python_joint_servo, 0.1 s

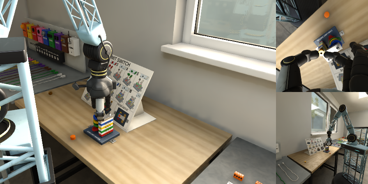R joints 70 18 5 140 -4 23 -46, 229 -376 119, 0 0 -100, 96 -27 0, 12, tips 0 -21 158, 30 96 176, 0 15 160, -30 96 176. Torso joints 550. Camera -610 -166 636, 83 -37 -43, -39 -92 3
arm.servo_j([1.227, 0.306, 0.089, 2.435, -0.076, 0.399, -0.796])
arm.gripper.move(0.012)
arm.move_thumb(0.000, -0.021, 0.158)
arm.move_index(0.030, 0.096, 0.176)
arm.move_middle(0.000, 0.015, 0.160)
arm.move_ring(-0.030, 0.096, 0.176)
torso.move(0.550)

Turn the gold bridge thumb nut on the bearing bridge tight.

arm.servo_j([1.107, 0.305, -0.038, 2.441, 0.019, 0.395, -0.413])
arm.gripper.move(0.000)
arm.move_thumb(0.000, -0.011, 0.153)
arm.move_middle(0.000, 0.002, 0.153)
arm.move_ring(-0.030, 0.095, 0.176)
